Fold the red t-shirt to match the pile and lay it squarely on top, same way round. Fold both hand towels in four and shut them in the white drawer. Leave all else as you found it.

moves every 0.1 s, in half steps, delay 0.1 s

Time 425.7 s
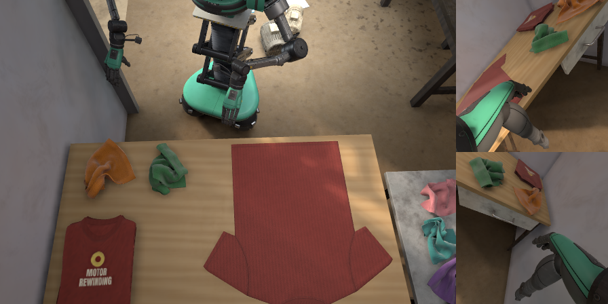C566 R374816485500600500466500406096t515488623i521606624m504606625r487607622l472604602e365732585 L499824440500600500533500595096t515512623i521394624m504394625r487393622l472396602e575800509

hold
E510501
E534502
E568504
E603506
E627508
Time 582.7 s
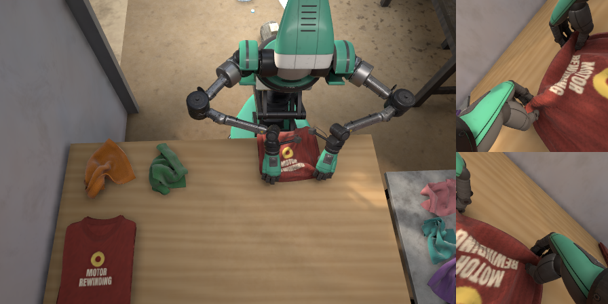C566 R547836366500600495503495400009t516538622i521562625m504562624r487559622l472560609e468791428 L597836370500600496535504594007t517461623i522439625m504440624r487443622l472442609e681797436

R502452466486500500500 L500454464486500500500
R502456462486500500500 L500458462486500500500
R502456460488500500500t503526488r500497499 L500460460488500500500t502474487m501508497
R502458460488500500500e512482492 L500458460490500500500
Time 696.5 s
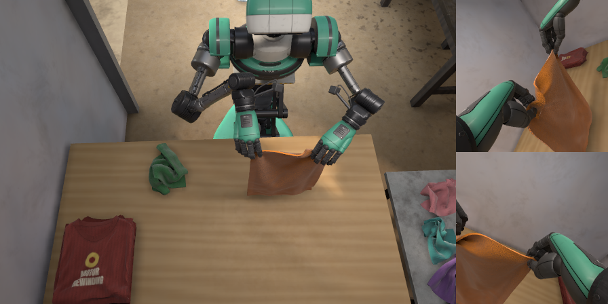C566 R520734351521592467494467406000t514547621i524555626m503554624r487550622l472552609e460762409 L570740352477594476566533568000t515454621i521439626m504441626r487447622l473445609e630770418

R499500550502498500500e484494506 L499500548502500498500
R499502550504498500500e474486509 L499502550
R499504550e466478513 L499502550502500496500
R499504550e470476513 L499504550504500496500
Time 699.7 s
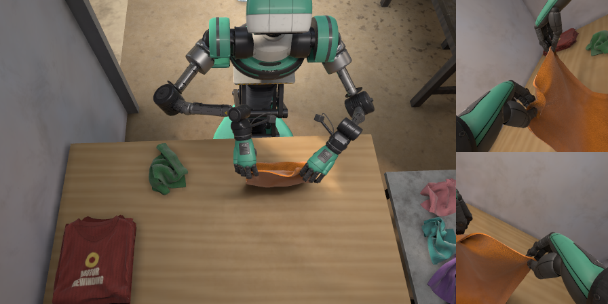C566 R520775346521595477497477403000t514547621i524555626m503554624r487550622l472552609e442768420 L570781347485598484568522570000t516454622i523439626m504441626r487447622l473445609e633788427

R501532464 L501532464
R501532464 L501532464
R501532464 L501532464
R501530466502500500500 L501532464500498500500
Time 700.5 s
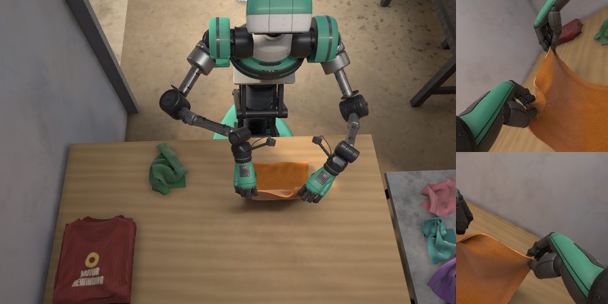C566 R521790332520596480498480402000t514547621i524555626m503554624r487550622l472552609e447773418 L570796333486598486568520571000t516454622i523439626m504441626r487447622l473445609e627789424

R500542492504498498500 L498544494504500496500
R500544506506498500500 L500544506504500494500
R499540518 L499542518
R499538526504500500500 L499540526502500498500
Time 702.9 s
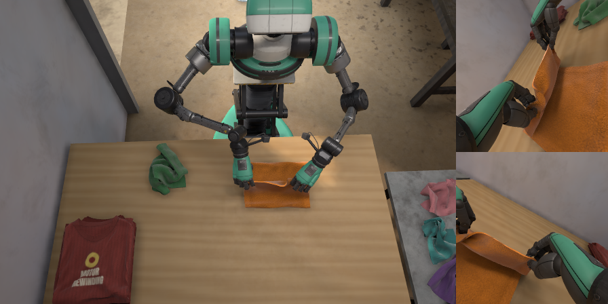C566 R520815353521597487499487401000t514547621i524555626m503554624r487550622l472552609e438783429 L570821354491599491569513571000t516454622i523439626m504441626r487447622l473445609e635802442

R503520524508498502500 L504514516502500496500r500501500
R503522528508498502500 L503516518504500496500
R503524528508498502500 L503516518504500496500
R503524528508500502500 L501516520504500496500
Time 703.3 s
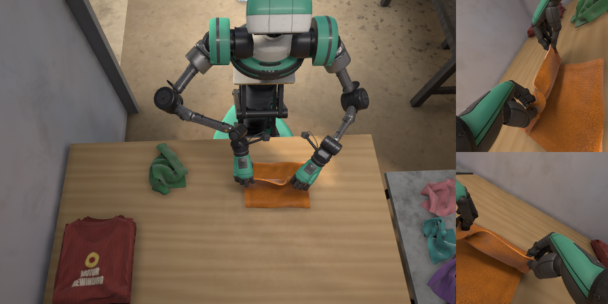C566 R521819358519598492500491400000t514547621i524555626m503554624r487550622l472552609e438784430 L570824357493599492569510572000t516454622i523440626m504441626r487448622l473445609e637803444

R503524526508498502500 L501516520504500496500
R503524526510498502500 L501516520504500496500
R501522526510498502500 L501516520504500496500
R501522528510500502500 L503516520504500496500
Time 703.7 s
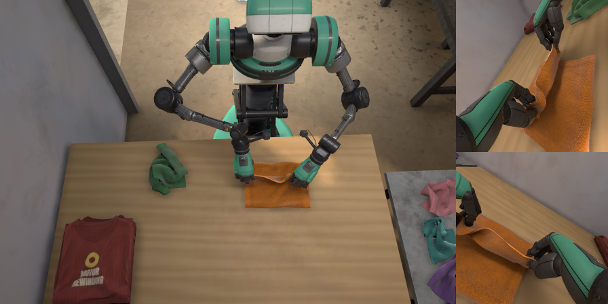C566 R521825364518598499502498400000t514547621i524555626m503554624r487550622l472552609e437785431 L571827362496600495569506572000t516454622i523440626m504441626r487448622l473445609e638804446

R501524526508500502500 L503516520504500498500
R503524526508498502500 L501516520504500498500
R503524526510498502500 L501518520
R501524526510498502500e500498502 L501520520502500496500
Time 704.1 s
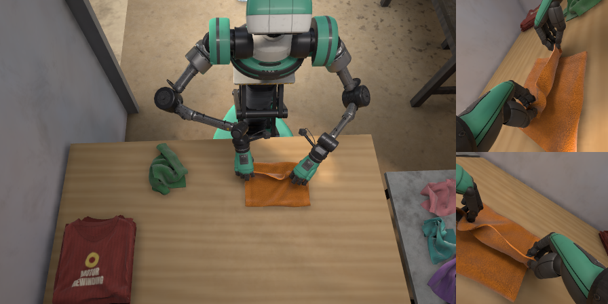C566 R522829369517599503502503400000t514547621i524555626m503554624r487550622l472552609e437787432 L571830365497600498569504572000t516455622i523440626m504441626r487448622l473445609e639804448

R501524526510498502500 L501520520502500496500
R501522526510498504500 L501518520504500498500
R501524526510498504500 L501520520504500498500
R503520522508498502500 L502516516
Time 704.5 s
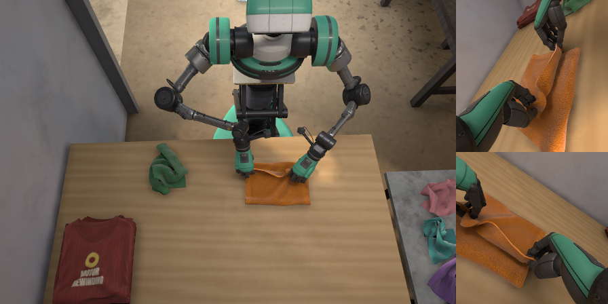C566 R522834375514598511503510401000t514547621i524555626m503554624r487550622l472552609e437787433 L572835369499600500569501572000t516455622i523440626m504441626r487448622l473445609e640805451

R502514516506500500500 L500512514502500498500
R502506508504500500500 L500506508
R500502502
hold
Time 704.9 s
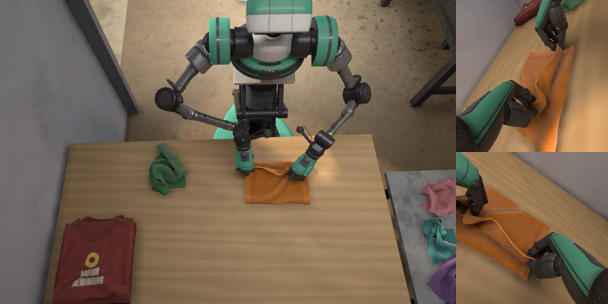C566 R522836377514598514504514401000t514547621i524555626m503554624r487550622l472552609e438788433 L572837372500600500569500572000t516455622i523440626m504441626r487448622l473445609e641805452

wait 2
Rt504520490i496484493m501494498r500501500 Lt503479489i497518493r500499500
Rt502508496i497491496m501498499r500504500l500504500 L500498502502500498500t501491496i498511496m500505497r500496500l500497500
R500498500t501491502i498502499m501505501r500511500l500510500 L502496502502500496500t500507501i499502499m500499499r500492500l500493500
R500496502500500502500t501488503i498502500m501503501r500507500l500505500 L504496502504500496500t500511503i499501500m500499500
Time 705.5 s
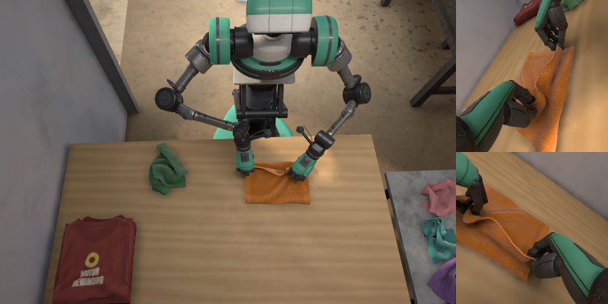C566 R522836377514598514504514401000t514547621i523556626m504555624r487553622l472554609e438788433 L572837372501600501569499572000t515455622i522440626m503441625r487445622l473443609e640805452

R500496502502500504500t501480504i498507500m500510502r500508500l500509500 L504496504504500494500t500518503i499495500m501493500r500491500l500493500
R500496504504498504500t501485503i497502499m500506501r500502500l500503500 L504496504506500492500t500512502i499498500m501497500r500497500l500497500
R502498506506498504500t501487501i497507499m500511501r500507500l501507500 L504494504506500492500t500509500i500494499m500494500r500494500l500493500
R500496508508500504500t500499500i498502499m500507501r500502500l500503500 L506494506508500492500t500500499i500499500m500499500r500498500l500497500
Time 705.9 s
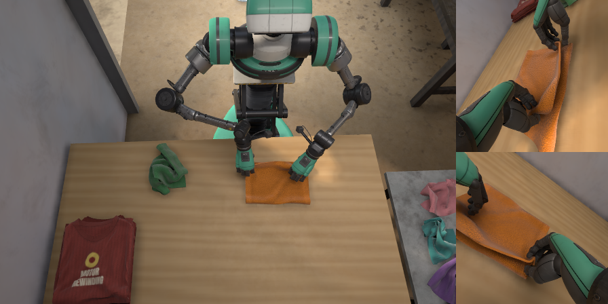C566 R522836378511598516504516401018t515529625i521564626m504561625r487561622l472563609e438788432 L573836372505600505569493572020t515472625i521437626m504437625r487437622l473436609e640804450

R500496514508500506500t500497499i498507499m501511501r500507500l500507500 L510496512508500494500t500504500i500494500m500494500r500493500l500493500
R499496518506500506500t500500499i499503499r500504500l500504500 L513494518506500494500t500501500i500497500m500498500r500497500l500497500
R501496526t500493500i499507499m501513501r500508500l500508500 L517494525504500496500t500507500i500493500m500493500r500493500l500493500
R499496528t500496500i499502499m501509501r500504500l500504500 L521496527t500502500i500498500m500498500r500499500l500498500
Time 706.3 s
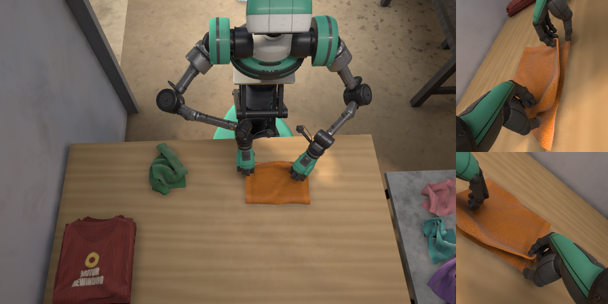C566 R522835381508598520503520402031t515526624i520573625m504571625r487568622l472570610e439787431 L575835375509599509569487572028t515475624i521432625m504432625r487431622l473429609e642803450

R497494524500498500500t500494500i499503499m501510500r500506500l500506500 L525496525t500506500i500494500m500494500r500494500l500494500
R495492518496498502500t500495500i499501499m502508500r500505500l500505500 L529492521498502502500t500502500i500498500m500498500r500498500l500498500
R492484510492496504500i499501499m502508500r500505500l500505500 L528484511496504504500t500507500i500493500m500493500r500493500l500493500
R486478506486494504500t500495500i499500500m502508501r500504500l500504500 L526476503494506506500t500502500i500499500m500498500r500498500l500498500
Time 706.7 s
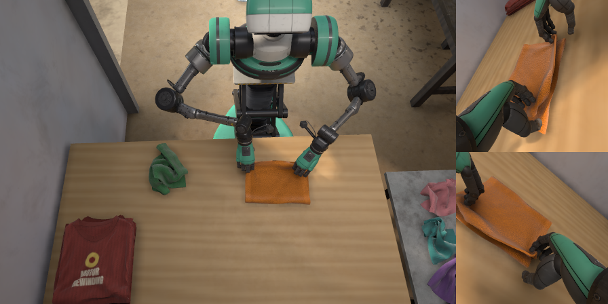C566 R521834385507598519504519402047t515519624i521582624m504580625r487576622l472578610e437787433 L580834380509599509569488571039t515480624i521426625m504426625r487426622l472424609e647800455

R480472499486494504500i498498500r500503500 L522472497494506506500t500506500i500494500m500494500r500494500l500494500
R476470497488496504500t500496500i498498500m501507501r500504500l500504500 L518470497496506506500t500502500i500498500m500499500r500498500l500498500
R476470497490496504500 L516470496496506506500t500506500i500494500m500495500r500495500l500495500
R478470495490496504500t500496500i498498500m501507500r500504500l500504499 L516470494496504506500t500502500i500498500m500498500r500499500l500499500
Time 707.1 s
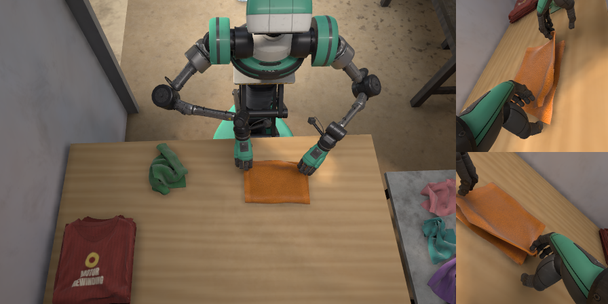C566 R517828385504599510507510401055t515514624i521585625m504583625r487580622l472582610e433784435 L584828379505600505572493569049t515485624i521421625m504421625r487420622l472418609e650797457

R478470495490498504500i498496500 L516472494496504504500t500504500i500496500m500496500r500496500l500496500
R478470495492498504500t500496500i498497500m501508500r500503500l500503500 L514470494496502504500t500502500i500498500m500498500r500498500l500498500
R476472495492498504500i498496501r500502500 L514470492496502504500t500504500i500497500m500497500r500496500l500497500
R478472495494496502500t500497500i498497501r500503500l500502500 L514472492498504504500t500502500
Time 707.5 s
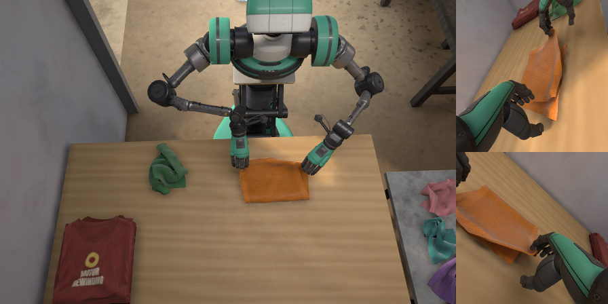C566 R513822384501600504509504400061t515510624i521587625m504586625r487584622l472587609e430780437 L587822378502600501574498567057t515489624i521417626m504417625r487417622l472414609e652795458

R482476495494498502500r500502500 L512476492498504502500t500502500i500498500m500498500l500498500
R486482496496498502500i498495500 L508482496498502502500
Ri498494500m501504501 L504490498t500501500m500499500
Rm501503501
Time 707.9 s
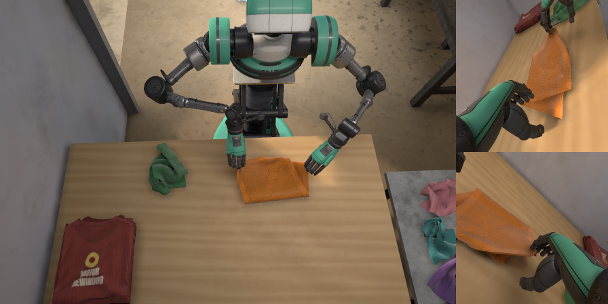C566 R509818382500600500511500401065t515508624i521588626m504588625r487586622l472588609e428778439 L589818376500600500575500566061t515491625i521415626m504415625r487415622l472412609e653794458

Ri498493500
Rm501501500
hold
Rm501500500 L500500500
